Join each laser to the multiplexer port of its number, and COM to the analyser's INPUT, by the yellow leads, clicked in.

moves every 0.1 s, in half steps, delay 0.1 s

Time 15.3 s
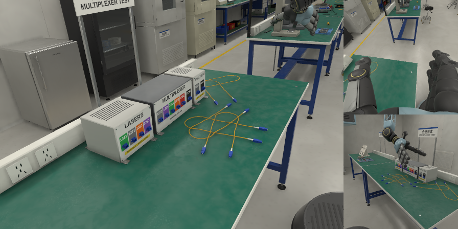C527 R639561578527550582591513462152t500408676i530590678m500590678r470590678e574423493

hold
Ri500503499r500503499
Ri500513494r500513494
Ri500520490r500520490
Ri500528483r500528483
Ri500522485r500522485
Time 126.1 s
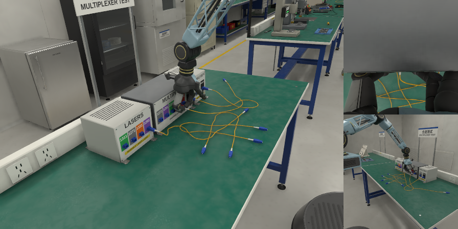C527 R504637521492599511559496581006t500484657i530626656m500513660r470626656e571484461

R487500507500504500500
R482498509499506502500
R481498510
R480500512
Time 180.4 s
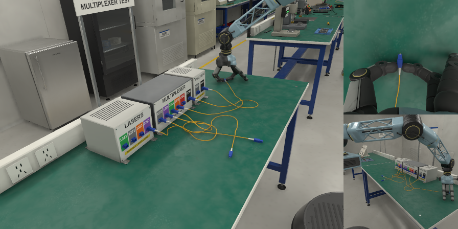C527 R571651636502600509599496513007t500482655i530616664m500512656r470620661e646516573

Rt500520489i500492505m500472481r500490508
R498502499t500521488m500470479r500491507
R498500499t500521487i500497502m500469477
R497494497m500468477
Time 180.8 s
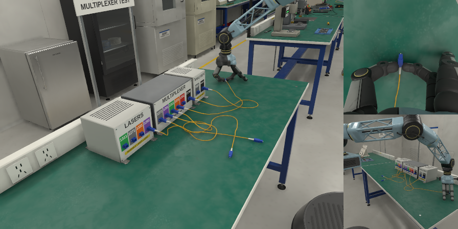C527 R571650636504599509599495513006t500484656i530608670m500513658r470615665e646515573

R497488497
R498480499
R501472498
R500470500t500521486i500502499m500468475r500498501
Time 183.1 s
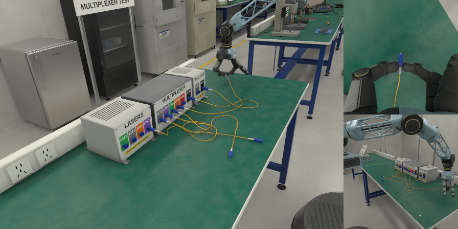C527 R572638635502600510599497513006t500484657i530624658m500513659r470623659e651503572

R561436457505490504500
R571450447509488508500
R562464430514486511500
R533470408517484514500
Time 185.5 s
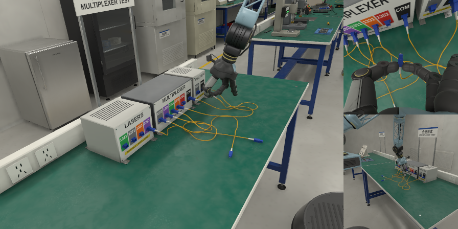C527 R532623514467593513573517566006t500484657i530624658m500513659r470623659e613462530

R428502382498486490500e430524446
R427504384499486486500e430536450
R423506386498488483500e429550458
R420508389501488480500e426564461
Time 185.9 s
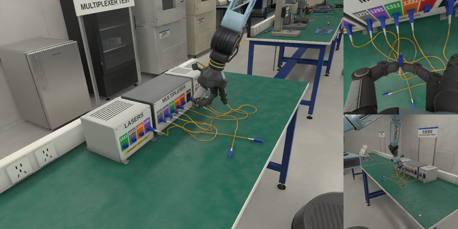C527 R518623491473596509568512573006t500484657i530624658m500513659r470623659e599469520

R415510395502488478500e422578457
R410512398505488478500e418588446
R405516407505490478500
R402520418505490481500
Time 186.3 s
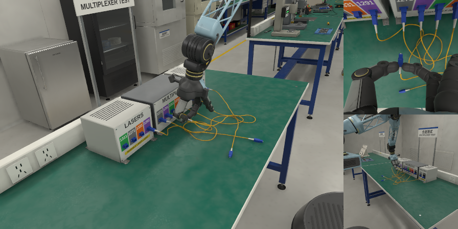C527 R501626469488599509562501578006t500484657i530624658m500513659r470623659e583486509

R401526440503492487500
R405530464502494494500
R425528491
R448522507502498501500
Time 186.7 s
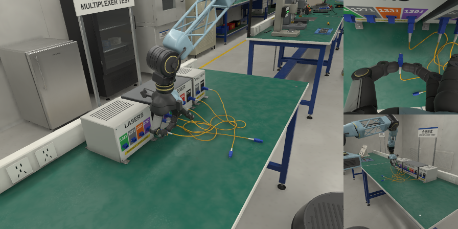C527 R482631459497599510558493581006t500484657i530624658m500513659r470623659e571505497

R474512513
hold
hold
hold
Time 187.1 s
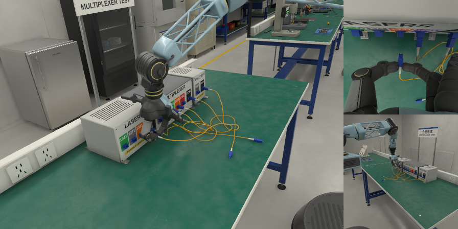C527 R477634460497599511557493582006t500484657i530624658m500513659r470623659e570508496

hold
hold
R487510507500502500500
R472518516
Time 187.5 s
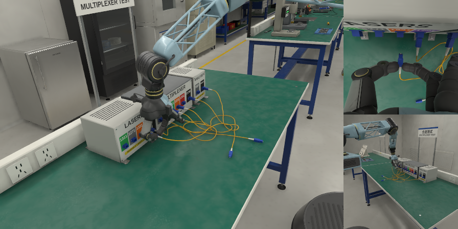C527 R476634460496599511558493581006t500484657i530624658m500513659r470623659e570508496

R462518521500502500500
R465508521
R475498515
R484500510
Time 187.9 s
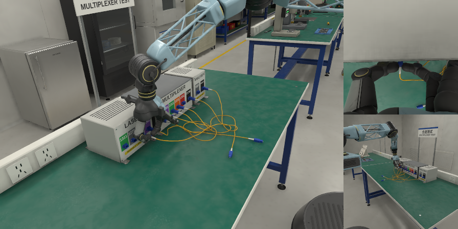C527 R469636465497599511559493581006t500484657i530624658m500513659r470623659e568515494

R487500507
R489500507
R489498507
hold
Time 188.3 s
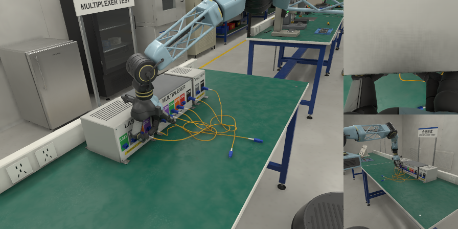C527 R468636465497599511559493581006t500484657i530624658m500513659r470623659e568517494

hold
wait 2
R492500506502502501500
R487500510502504504500
R483500512503504505500
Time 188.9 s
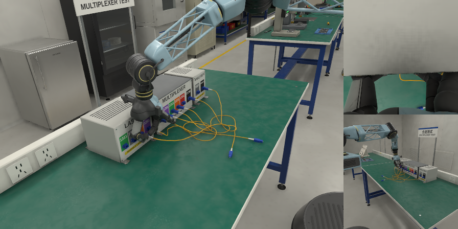C527 R467636465497599512559493580006t500484657i530624658m500513659r470623659e567517493

R481500513503504505500
R479500514
R480500515
hold
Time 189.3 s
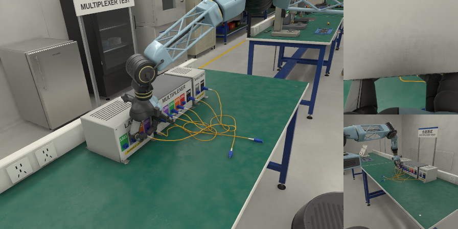C527 R466636466495599513561493579006t500485657i530624658m500513659r470623659e567517492

hold
R488502508
R496502505
R500502503
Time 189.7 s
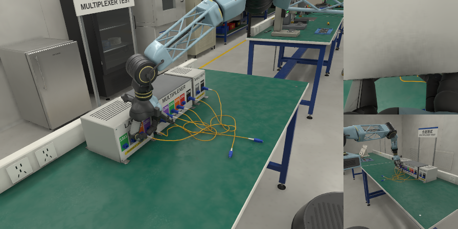C527 R466636466494599514561493579006t500485657i530624658m500513659r470623659e567516492

R503502500
R503502500500502500500
hold
hold
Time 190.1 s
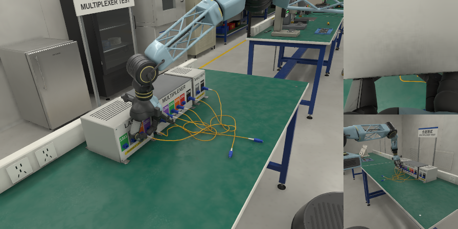C527 R466636466494599514562493578006t500484657i530624658m500513659r470623659e567515493

Rt500516490m500474482r500503497
Rt500506497i500501499m500490495r500501499
Rt500499500i500501500m500499500r500501500
Rm500501500
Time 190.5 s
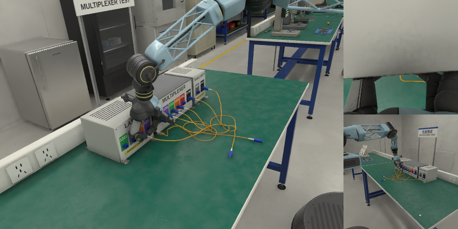C527 R467636466494599514562493578007t500484657i530624658m500514659r470622659e568515493

Rt500499500r500501499
Rt500499500r500499501
Rt500497500i500499501m500502500r500498502
Rt500493500i500500501m500507500r500501500
Rt500492500m500508500r500502498
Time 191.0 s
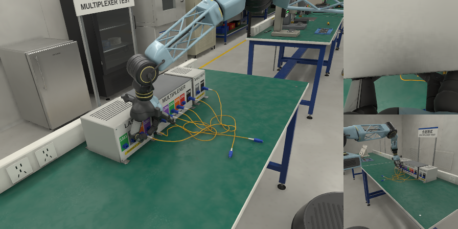C527 R467636466494599514562493578011t500481657i530624657m500516659r470622660e567515493

Rt500495500
Ri500500499m500503501r500502498
Rt500500501i500501499r500504496
R503498500i500503498
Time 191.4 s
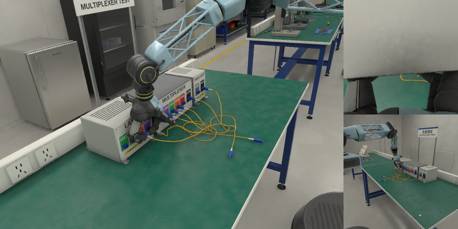C527 R467637466494599514562493578024t500475657i530622659m500522659r470621660e567515493

R512490494i500504496
R526480487500496500500t500501500i500502498r500505496
R545466480497484503500m500499500
R560460477498470509500r500503497
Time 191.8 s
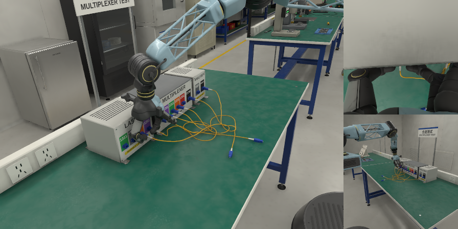C527 R470634464493599514560493579024t500476658i530625657m500523660r470624658e570509496

R565462483497460516500
R563468486495458525500
R562474491496454527500e554410551
R569476492500450528500
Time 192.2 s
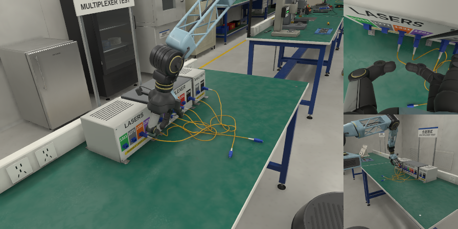C527 R482627460477597508537501593022t500476658i530625657m500522660r470625656e579490506

R576480492505446525500
R587486491511442514500
R596490490519438505500
R598494490524436499500
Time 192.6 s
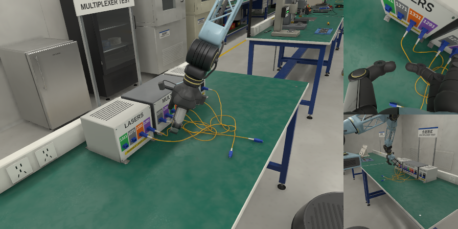C527 R498623458461592501498499600022t500476658i530625657m500522660r470625656e588475509

R600498488527436496500
R601504490526436493500
R600510491525436492500
R590514491520440488500e512470479
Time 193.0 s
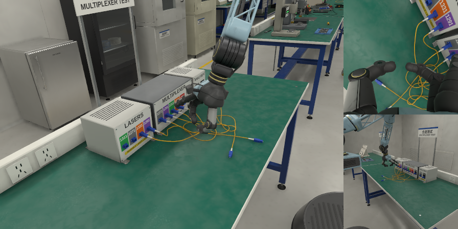C527 R518623456463593500454482587022t500476658i530625657m500522660r470625656e593465506

R582520492516444480500e503470461
R568526493512452476500e495478455
R550526492506460477500e490496474
R542530496503466477500e491528524
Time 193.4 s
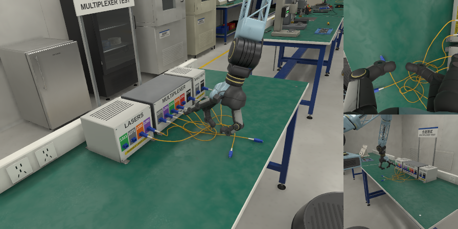C527 R534627454475597498423481561022t500476658i530625657m500522660r470625656e593461499

R538532498501468477500e492554563
R538548498499466479500e486574571
R532562495498466483500
R524564496499476489500
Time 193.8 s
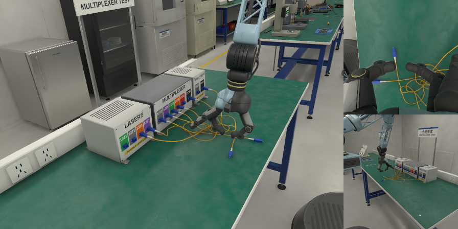C527 R542635453490599494409494541022t500476658i530625657m500522660r470625656e590474511

R510550500
R503526500
hold
hold
